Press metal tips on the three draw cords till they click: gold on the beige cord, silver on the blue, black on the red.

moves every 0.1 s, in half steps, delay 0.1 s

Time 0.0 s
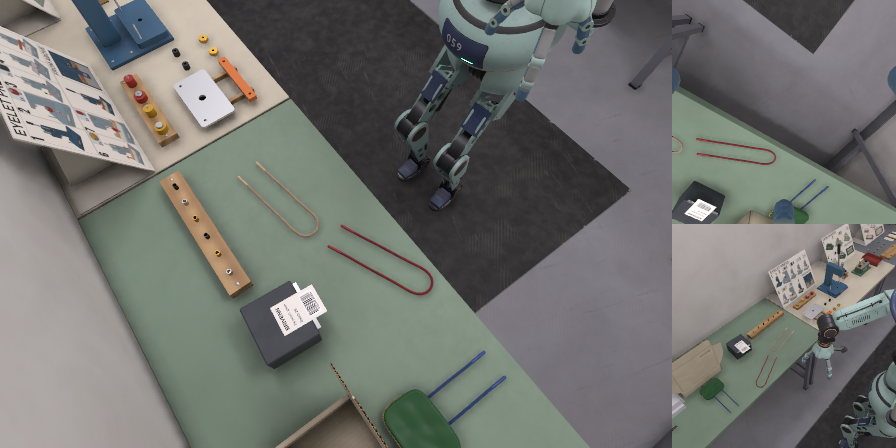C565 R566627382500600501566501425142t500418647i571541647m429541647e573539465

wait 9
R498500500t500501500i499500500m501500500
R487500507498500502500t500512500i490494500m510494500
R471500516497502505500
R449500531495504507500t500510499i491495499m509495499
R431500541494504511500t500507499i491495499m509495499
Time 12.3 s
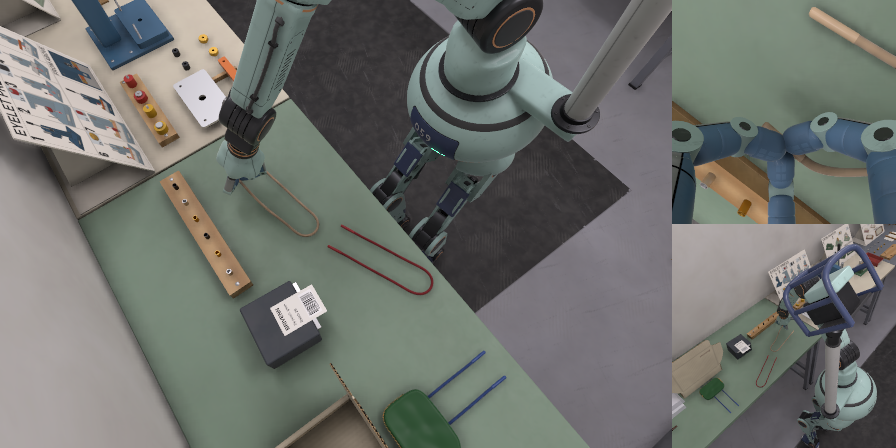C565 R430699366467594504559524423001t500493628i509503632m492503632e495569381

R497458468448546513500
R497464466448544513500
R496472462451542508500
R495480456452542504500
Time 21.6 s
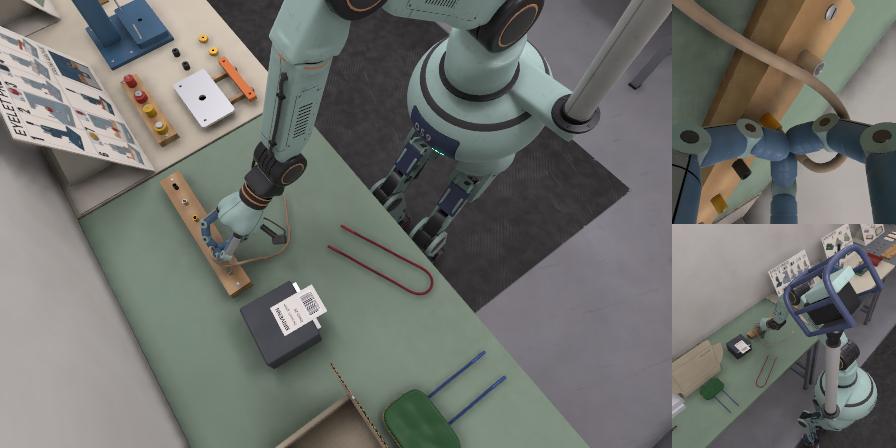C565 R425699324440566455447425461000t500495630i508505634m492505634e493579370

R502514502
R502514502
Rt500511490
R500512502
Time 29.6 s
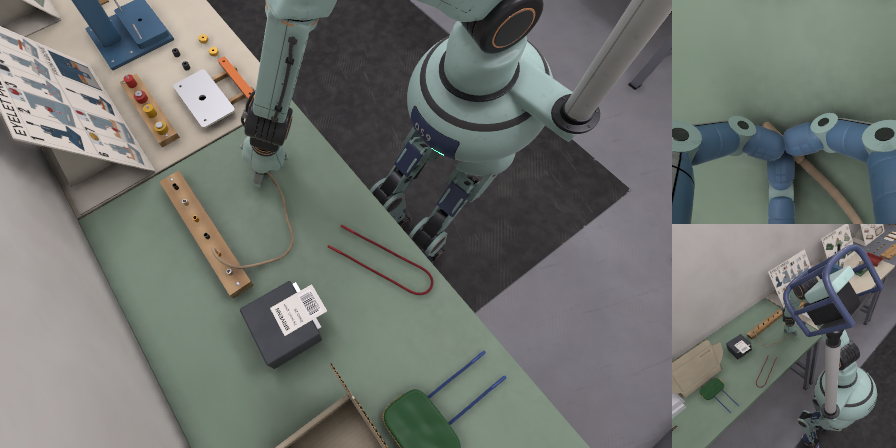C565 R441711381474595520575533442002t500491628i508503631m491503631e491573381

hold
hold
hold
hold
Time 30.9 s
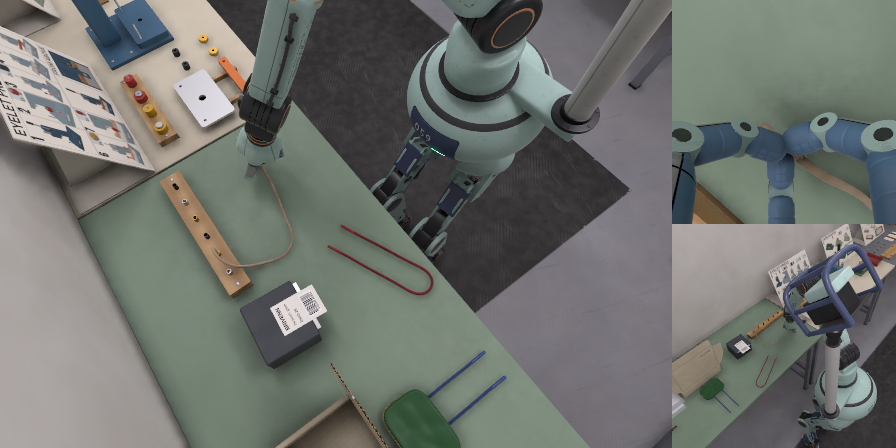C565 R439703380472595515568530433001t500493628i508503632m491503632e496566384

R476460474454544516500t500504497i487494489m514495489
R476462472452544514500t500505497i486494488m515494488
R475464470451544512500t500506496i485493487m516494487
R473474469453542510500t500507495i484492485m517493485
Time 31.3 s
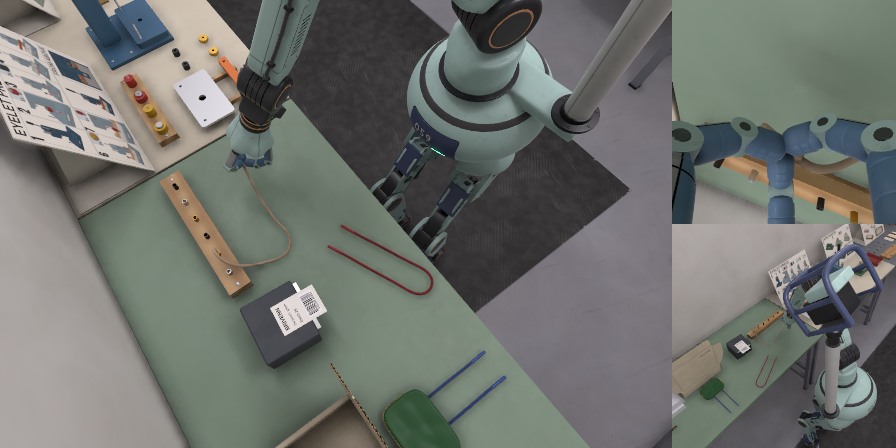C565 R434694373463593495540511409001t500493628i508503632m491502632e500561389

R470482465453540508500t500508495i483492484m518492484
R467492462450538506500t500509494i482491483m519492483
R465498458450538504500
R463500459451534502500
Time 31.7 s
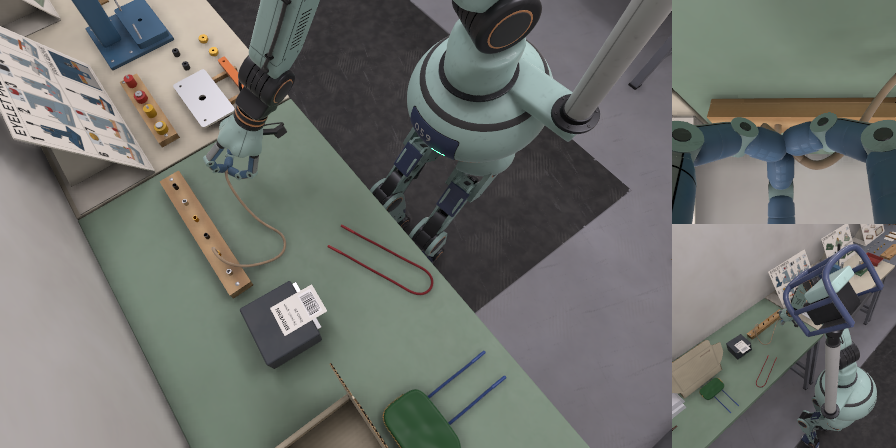C565 R427689364451583474505473404001t500493628i508503632m491503632e499561390

R463502459451534500500
R465502458449532501500
R464502456449530501500
R465504458449528501500
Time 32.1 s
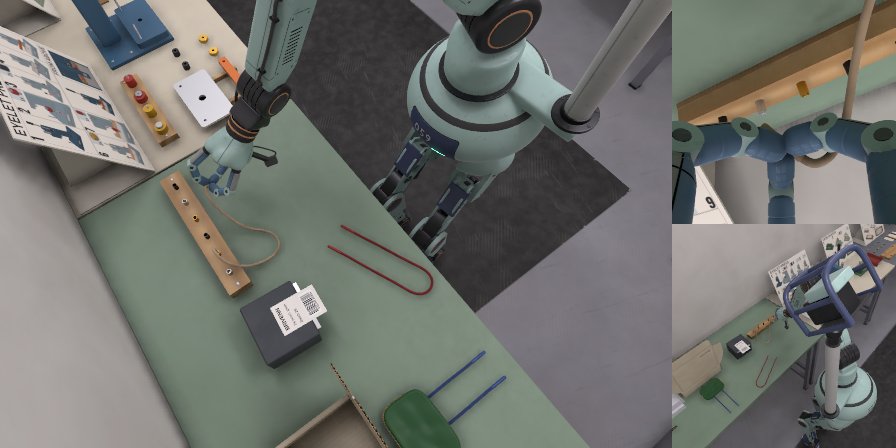C565 R418689354441570460481440422001t500493628i508503632m491503632e493567388

R467506462453526500500
R473512467459520500500
R480516474469514500500
R488520484482508500500
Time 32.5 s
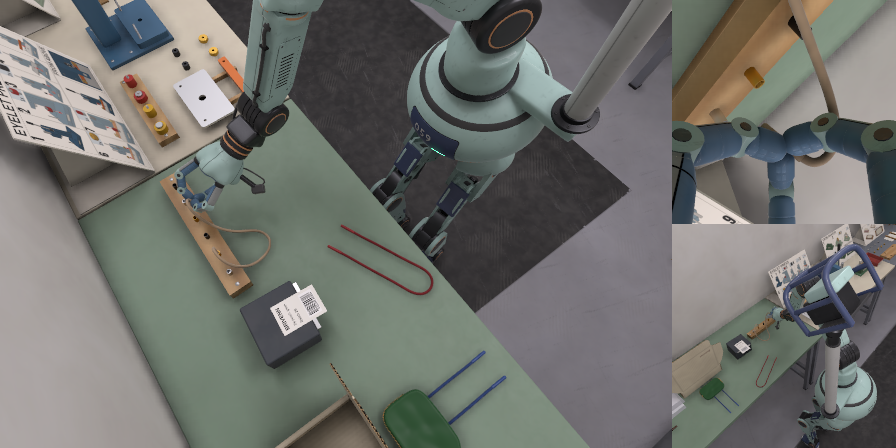C565 R411690346433555450468418452001t500493628i508503632m491503632e487576385

R494522493492504500500t500509495i482491484m519491484
R498516498496502501500t500506498i486493489m515493489
R500512500
Rt500506497m515493488
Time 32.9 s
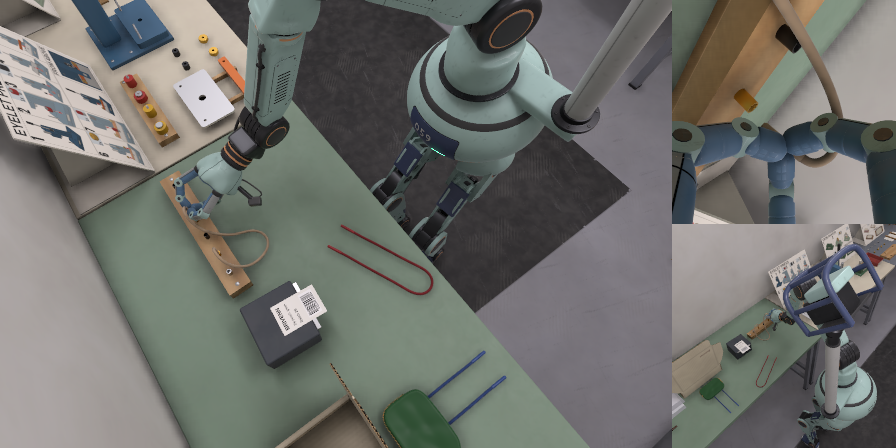C565 R409693343431550449466414462001t500493629i508503632m491503632e484581383

hold
hold
R502504498495502497500
R502508498492506493500
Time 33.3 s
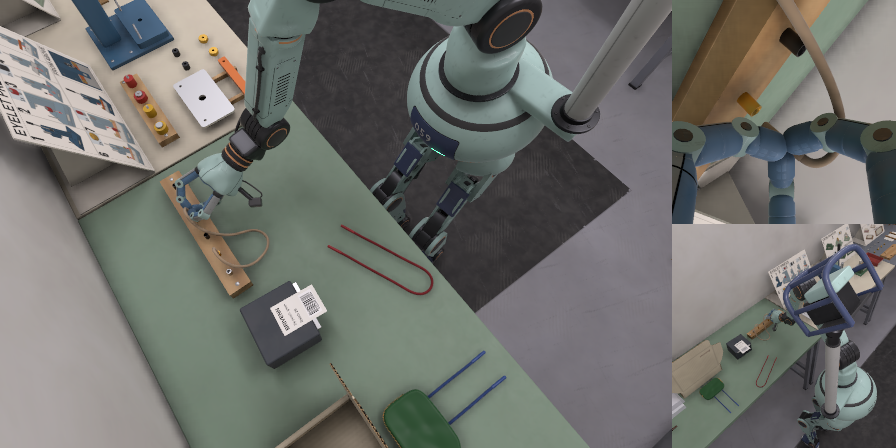C565 R409694343431550448466414462001t500493629i508503633m491503633e483582383

R502510498
R504510499
R504506501
R502504500
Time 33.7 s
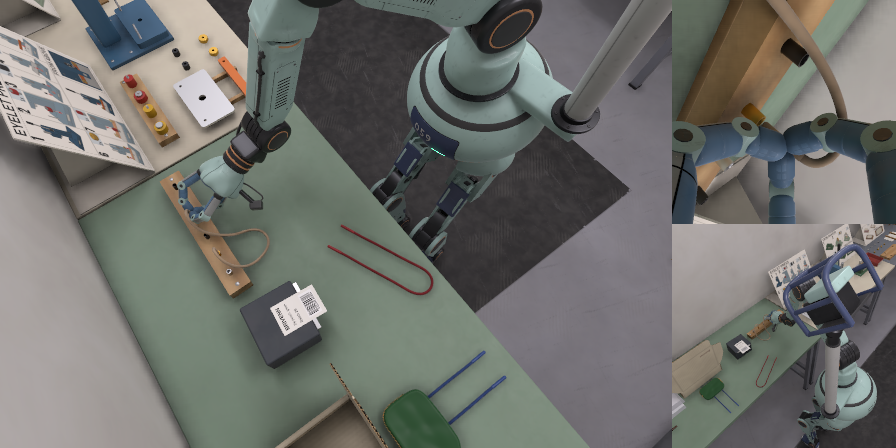C565 R409696343431550449463414466001t500493629i508503633m491503633e483583382

R496502499
R491502498
R498502500i485493487m515493487
R507502503t500507496i485492487m516493487
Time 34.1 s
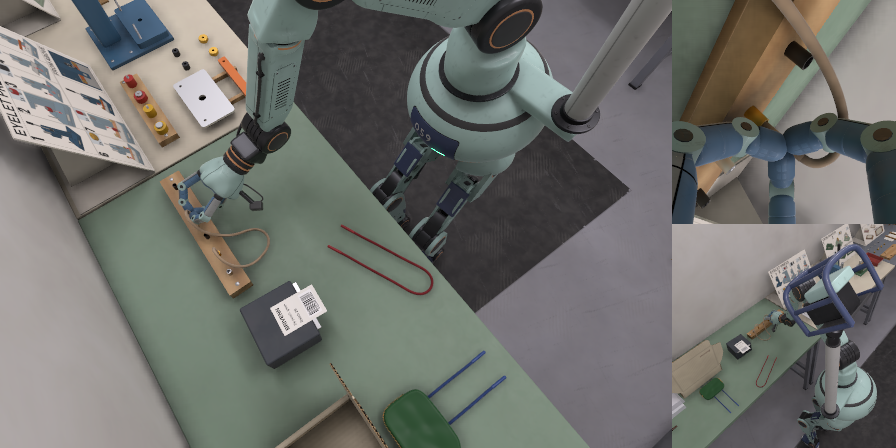C565 R409697343431550449463414466000t500493629i508503633m491503633e483584382

R502502502
R493502497498500500500
R496502499
R502502502
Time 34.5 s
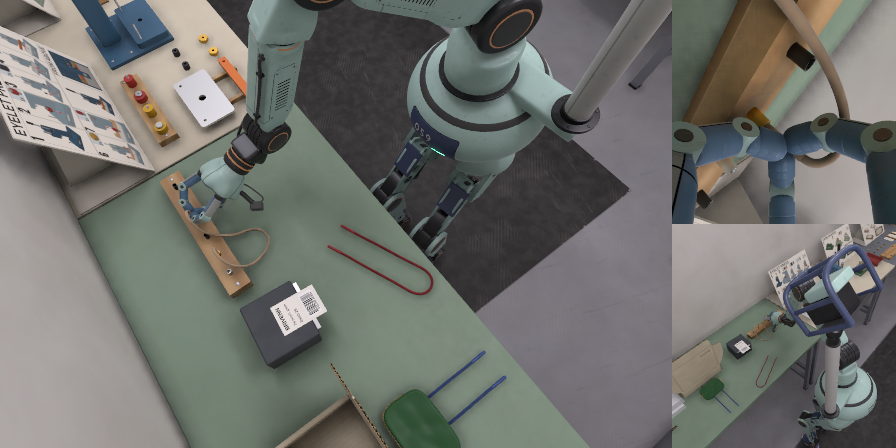C565 R409697343431550449463414466000t500493629i508504633m492503633e482584382

hold
hold
R500502500
hold
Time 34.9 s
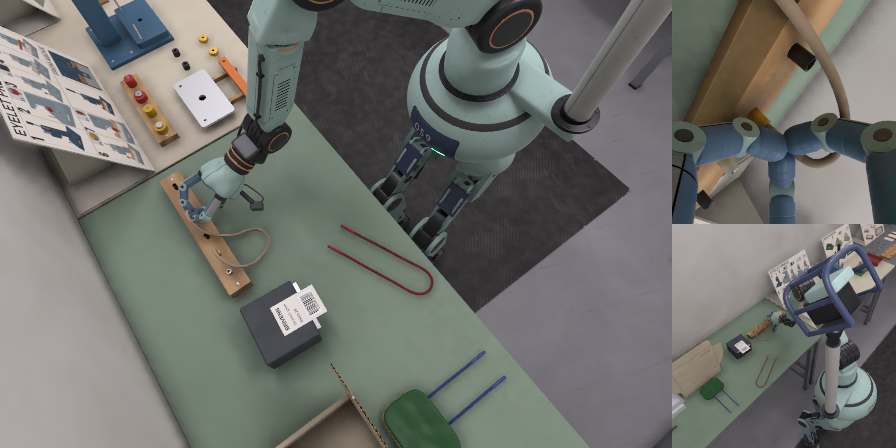C565 R409697343431550448463413466000t500493629i508504633m491503633e482584382

R500502500502500500500t500506497i486493488m515493488
R500502502505500495500t500505497i486493489
R503500504508500488500m514493489
R503500504511500483500t500504498i488494491m512494491
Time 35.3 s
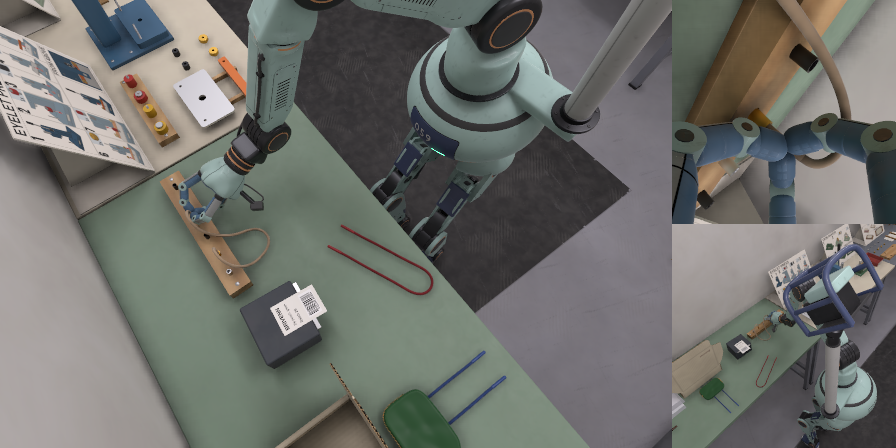C565 R409697343431552449462415465000t500494629i508504633m491503633e483584382

R503502504514500481500
R502502502514500481500t500504498m512495491
R502502500512500481500m513494491
R502504500508500488500
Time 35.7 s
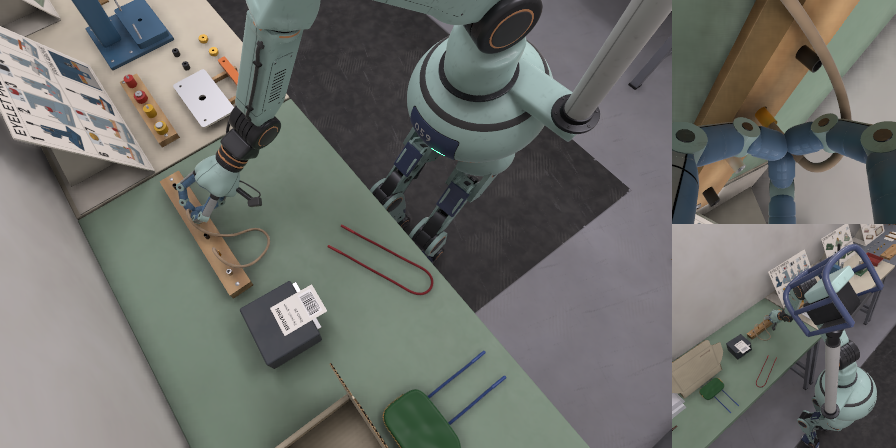C565 R410698344439565454451424457001t500494630i508504633m491503633e485579383

R502504502i488494491
hold
R502502502502500500500i489494492m512494491
hold
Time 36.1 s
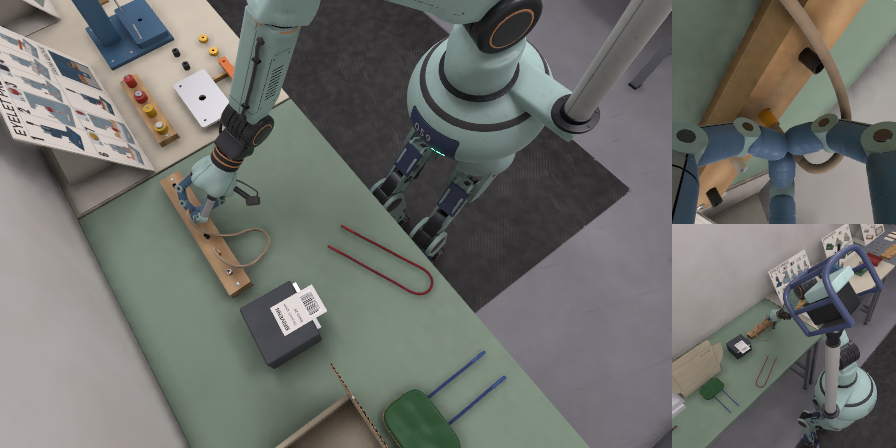C565 R410698344442569457447428455000t500494630i508504633m491504634e486578383

hold
R500502500
Rm512495491
R500500500
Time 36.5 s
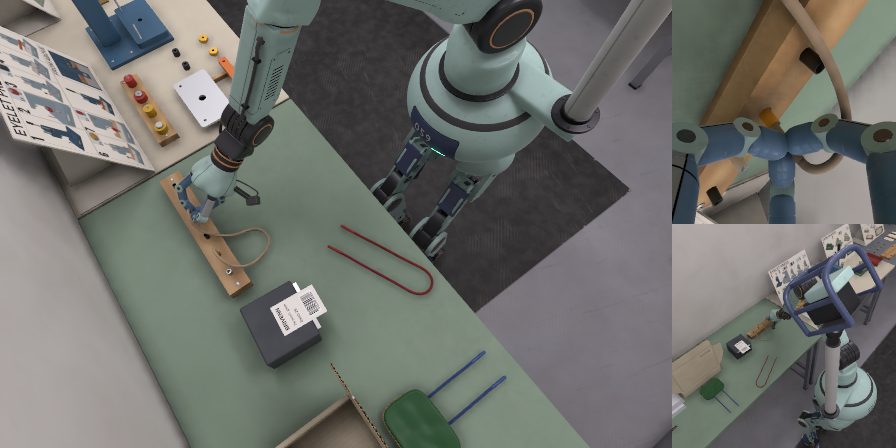C565 R410698344442570457447428454000t500494630i508504633m491503634e486578383

hold
hold
hold
hold
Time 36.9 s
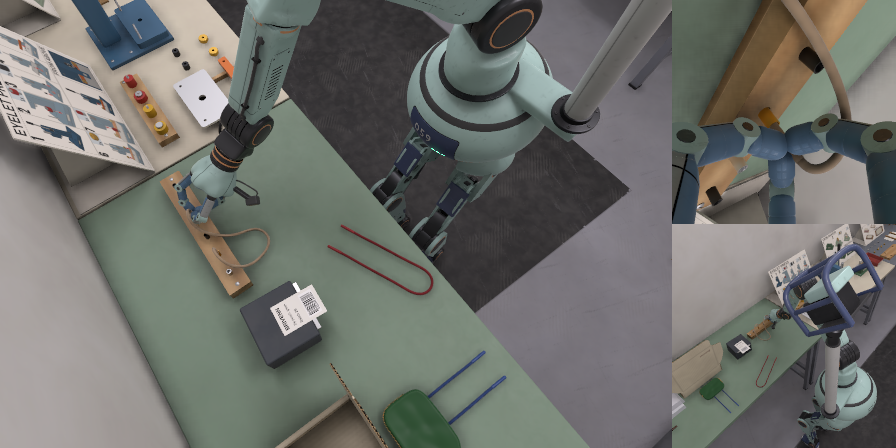C565 R410698344442570457447428454001t500494630i508504633m491503634e486578383

R502502502
hold
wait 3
R500500500
hold
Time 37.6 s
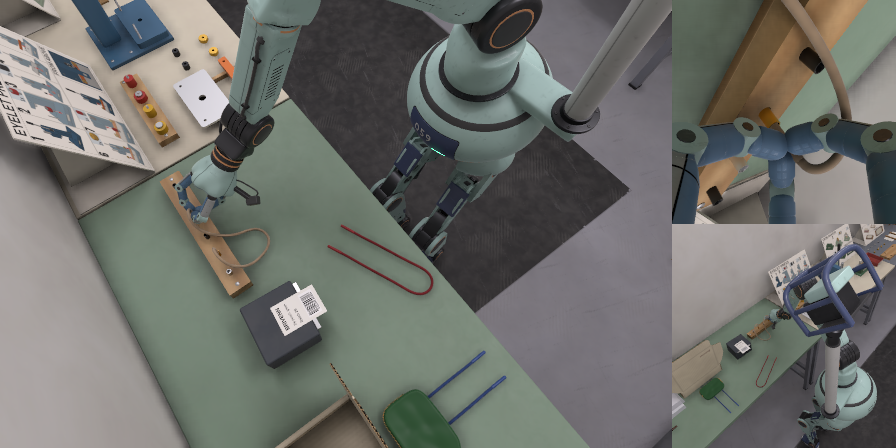C565 R410698344442570457447428454001t500494630i508504633m491503634e486578383

hold
hold
hold
R500504500498500502500t500507495i485492487m516492487
R502510502497500505500t500511491i479488480m522489479
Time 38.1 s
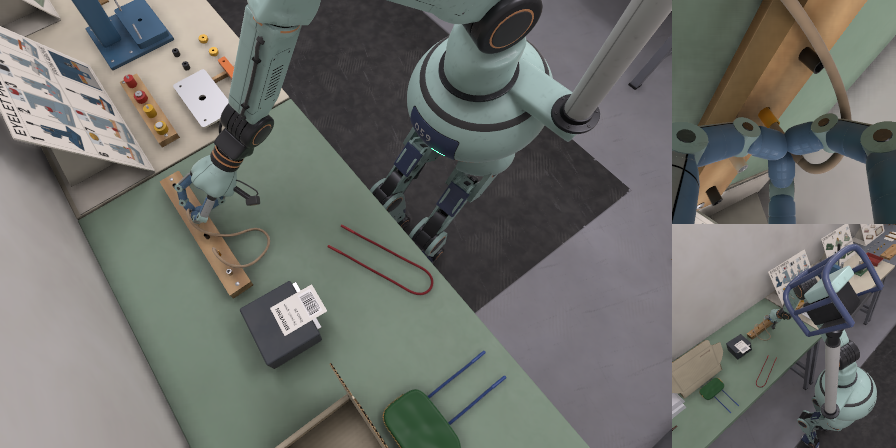C565 R410698344442570457447428454001t500494630i508504633m491503634e486578383

R502514502495500503500t500512491m523489479
R502516502i478488480
R502518502500500500500
R502520502i478487479
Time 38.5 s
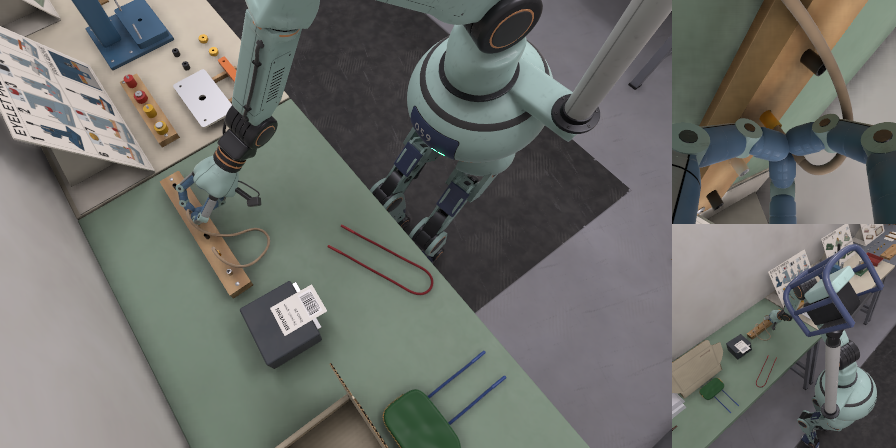C565 R410699344440566455450425457000t500495630i508505633m491504634e485580383

Ri478486479m523487478
R502518502
R500514500
Rt500511491m524487478
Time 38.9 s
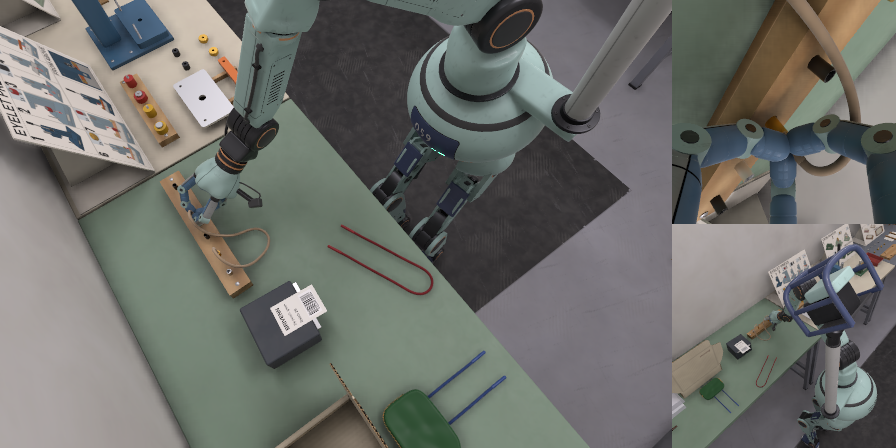C565 R410700344440566455450425457000t500496630i508506633m491504634e485581382

R500512502
hold
hold
R500502500t500509492i479487481m522488480
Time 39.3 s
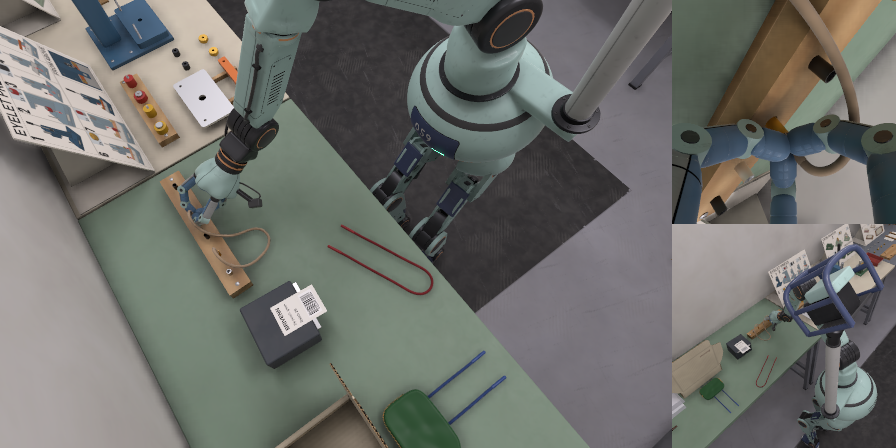C565 R410700344440566455450425457000t500496630i508506633m491505634e484581382

R502504502t500503496i487491489m514492488
R502504502t500491501i502500496m499501496
R502502502t500486503i508504499m493505498
R502500502i509505499m492506499
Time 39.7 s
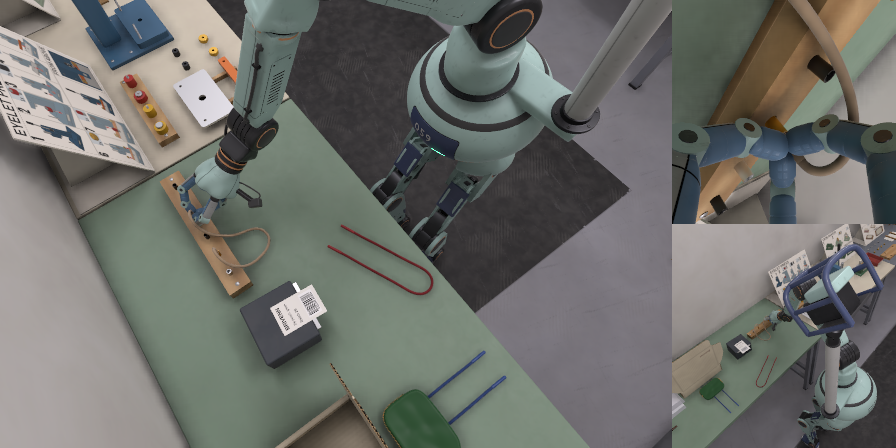C565 R410700344440566455450425456001t500494630i508505633m491504633e485581382

Rt500492502i508504501m493505501
Rt500495501i503501501m497502501
hold
Rt500497501m501500500
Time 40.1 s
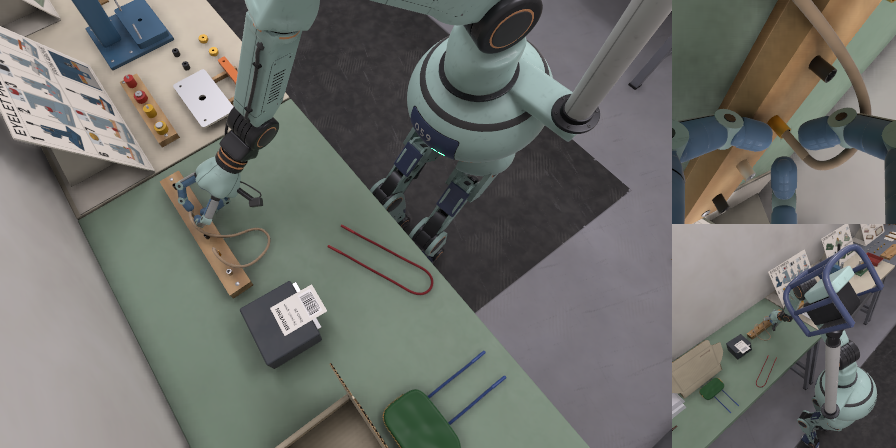C565 R411700344440567455449426456021t500483632i516510632m484509632e485580383

Ri499500500
R500500500
R505496505
R512490510t500498502
R522482516t500501500
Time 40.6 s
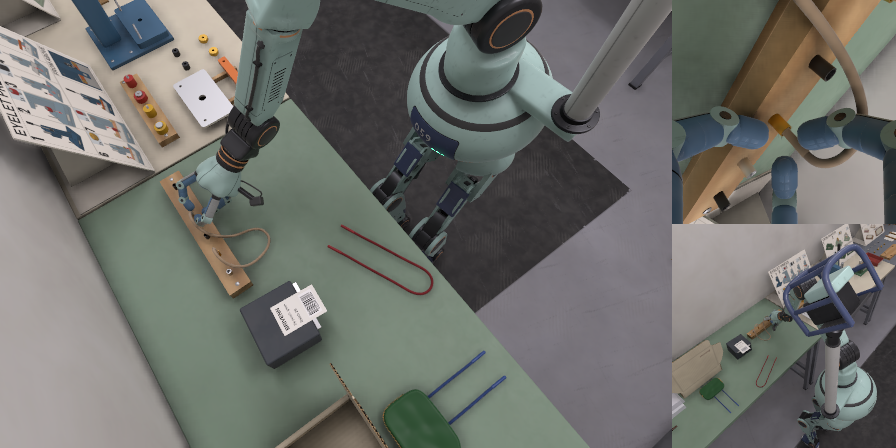C565 R411699345441567455449426456022t500480633i516509633m484510632e485580383

R528476519502500500500
R538474515506494499500t500502499
R544478507512488499500
R554484497522478499500
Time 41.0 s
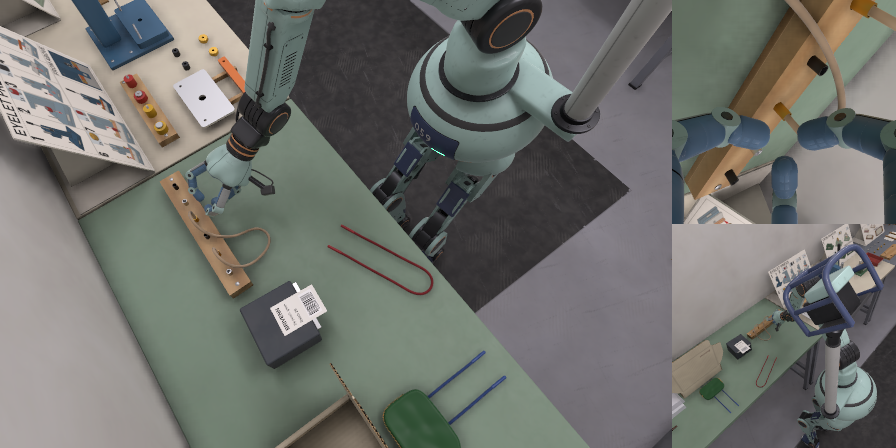C565 R419694348442568456450427452021t500481633i516509633m484510632e489573385

R564490484533468499500
R568496475536462498500
R573500470540458498500
R573500470541454500500
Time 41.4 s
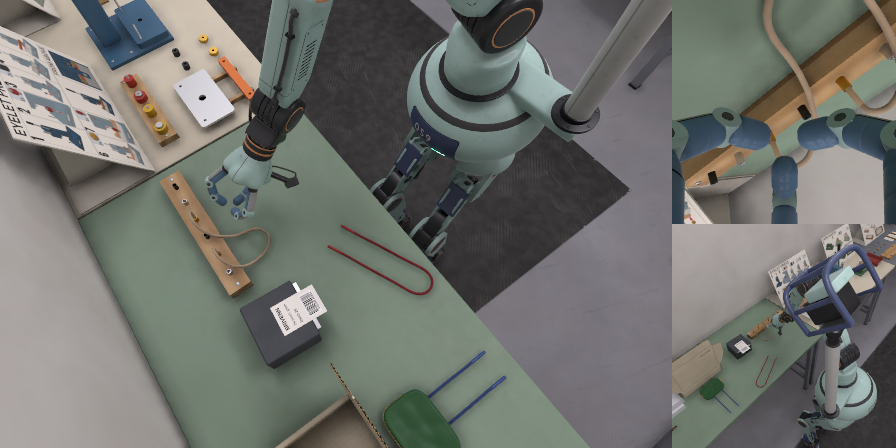C565 R433692345453579461466442426021t500482632i516509633m484510632e497566383

R575498468541450500500
R573500468539450502500
R573500468537448502500
R575502468537446500500
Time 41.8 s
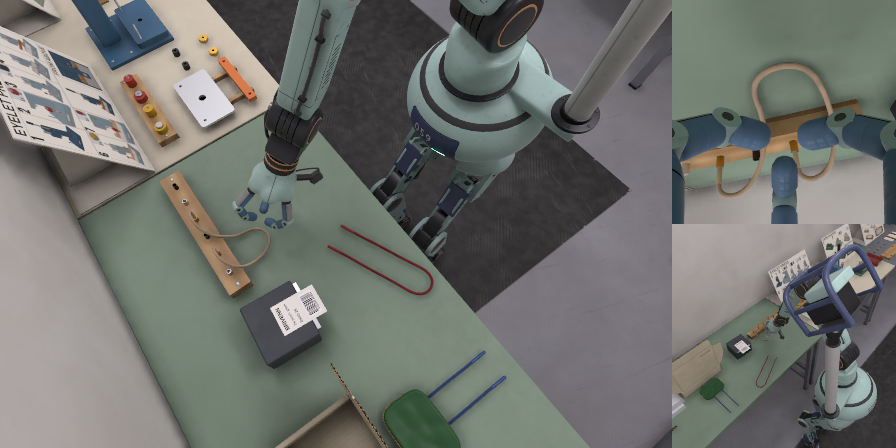C565 R450692339464589471499468405021t500482632i516509633m484510632e506560379

R577504469539446502500
R577508469539446502500
R577514469539444502500
R575520470541442502500
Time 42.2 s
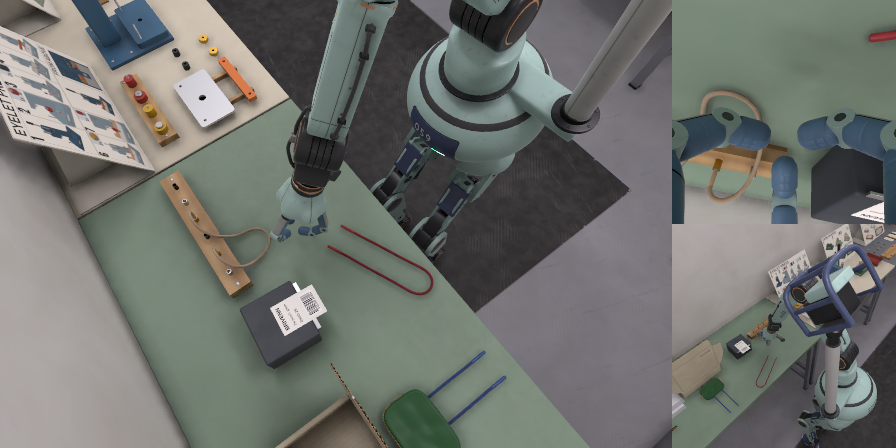C565 R466693332472595485540497408021t500482632i516509633m484510632e514558373

R573524470541440502500
R568526471539442502500
R566530474539444502500
R556526476533452501500
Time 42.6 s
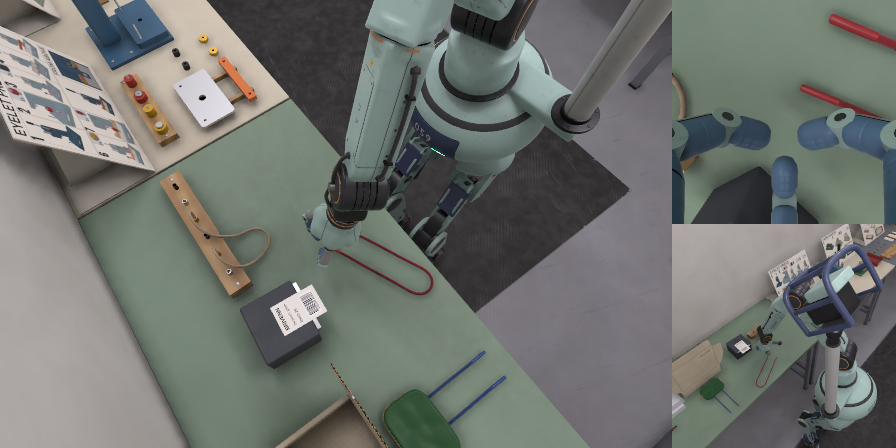C565 R482698326473596503576523439021t500482632i516509633m484510632e520561363

R543520483525462503500
R525516491515478501500
R511514496506490501500
hold
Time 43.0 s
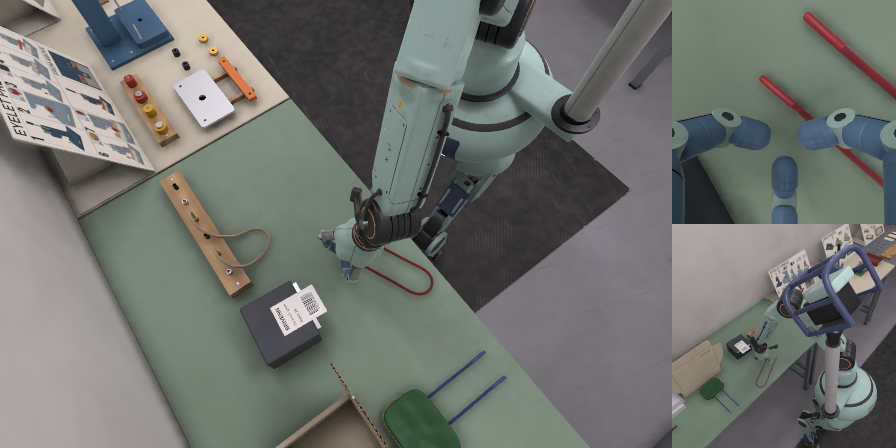C565 R490702323470594512587533463021t500482632i516509633m484510632e524566354

hold
R500500500
hold
R498502502
R490510512502500500500
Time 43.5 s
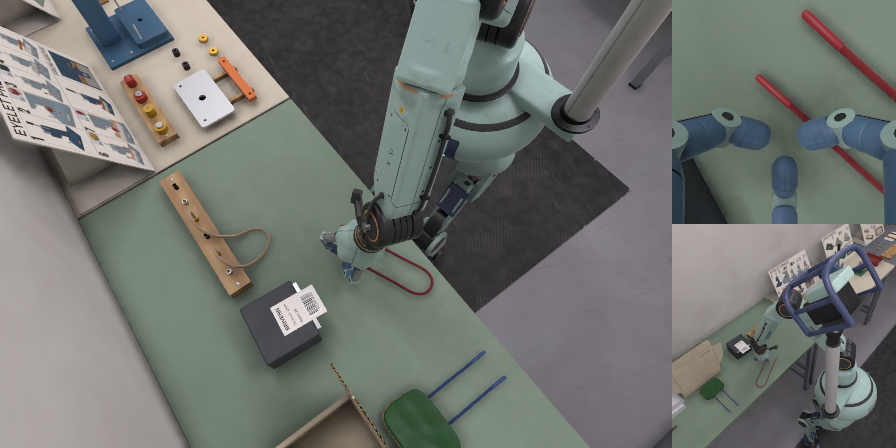C565 R490703323469594512587533464021t500482632i516509633m484510632e524567353

R482518520502498498500
R479520525
R481520525500498500500
R489514515
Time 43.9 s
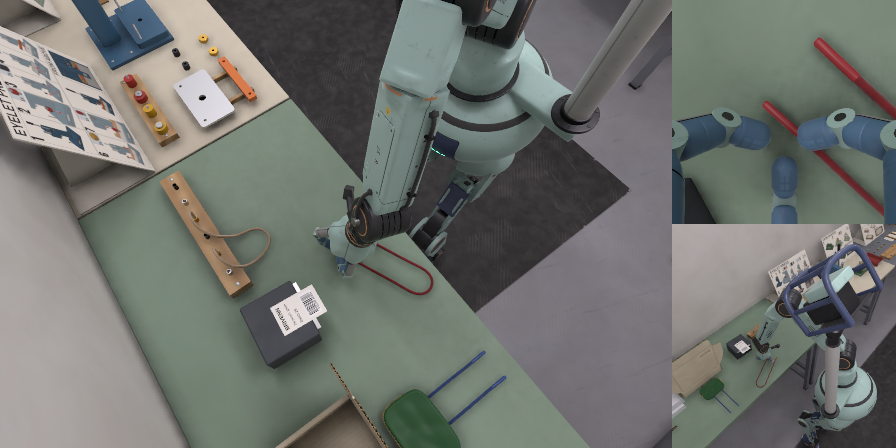C565 R487706327470595512588532465021t500482632i516509633m484510632e521569354

R495510503
R498510500
R500510500
R502508500
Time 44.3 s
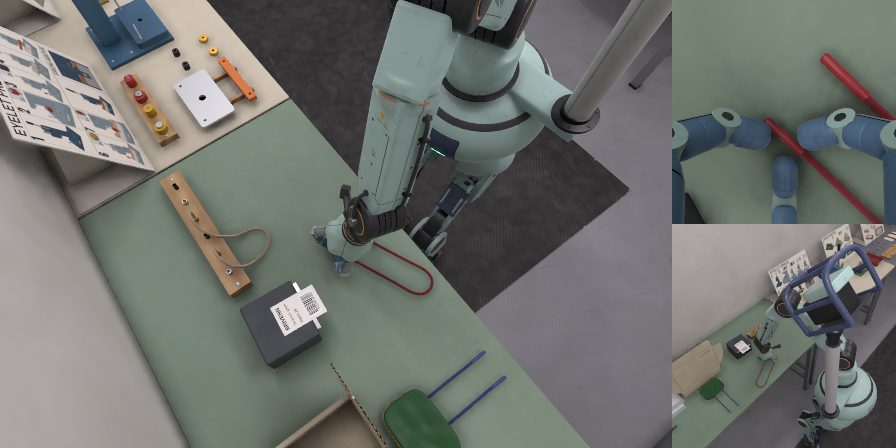C565 R485709329470595512588533466021t500482632i516509633m484510632e519570353

R500508500
R500510500
R500510500
hold
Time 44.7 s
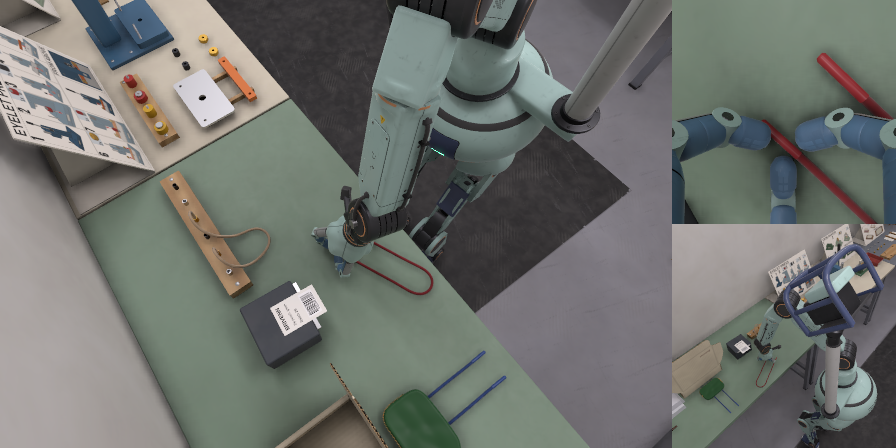C565 R486710329470595512588533466020t500482632i515508631m485508631e519571352

R498508500i501502502m499502502
Ri501503503m499502503
hold
Rm499503503
Ri501504503m499503503
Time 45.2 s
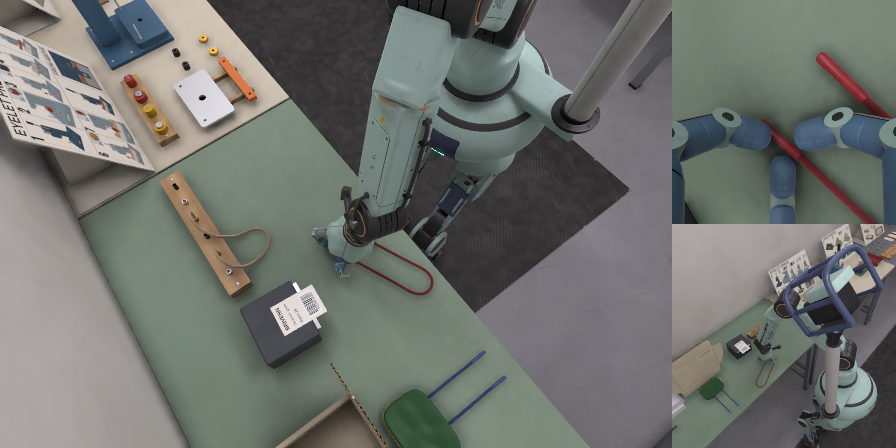C565 R486710329470595512588532466019t500482632i515507631m485508631e519571352

hold
Ri501505504m498504504
hold
Rm498504504
